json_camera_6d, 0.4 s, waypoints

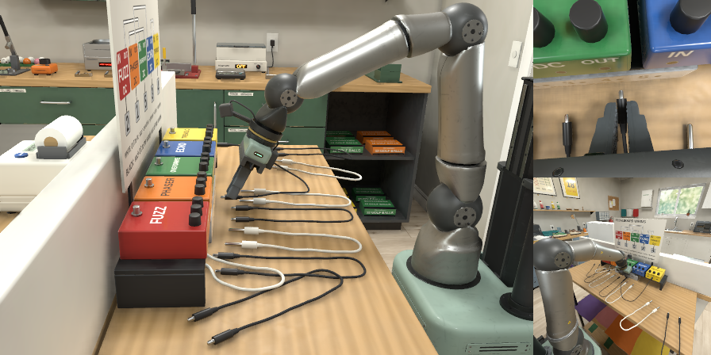R -68 27 976, -46 84 28, -7 -35 93, 10. Camera 409, 3 -94 -35
{"arm": {"position": [-0.068, 0.027, 0.976], "rotation": [-0.885, -0.411, -0.222, -0.071, -0.351, 0.934], "gripper": 0.010}}

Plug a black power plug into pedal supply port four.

{"arm": {"position": [-0.088, 0.024, 0.974], "rotation": [-0.885, -0.410, -0.221, -0.071, -0.351, 0.934], "gripper": 0.000}}
